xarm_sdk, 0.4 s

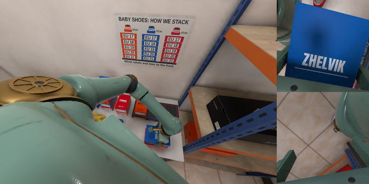R 26 -310 561, 0 1 -100, 1 100 1, 110. L 288 66 863, -11 18 -98, 86 51 -1, 110. Base. Head 41 50. Camera 86 50 1506, 48 42 -77, 65 -76 0
right.set_servo_cartesian([26.0, -310.2, 560.8, 179.7, 0.1, 179.3])
right.set_gripper_position(850)
left.set_servo_cartesian([287.8, 66.1, 863.2, -179.6, -12.2, 120.8])
left.set_gripper_position(849)
base.move(0.0, 0.0, 0.0)
head.move(40.9, 50.4)

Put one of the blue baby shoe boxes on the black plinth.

right.set_servo_cartesian([26.0, -310.0, 560.8, 179.7, 0.1, 179.3])
left.set_servo_cartesian([288.1, 67.5, 858.9, -179.7, -12.0, 120.9])
base.move(0.2, 0.0, 0.0)
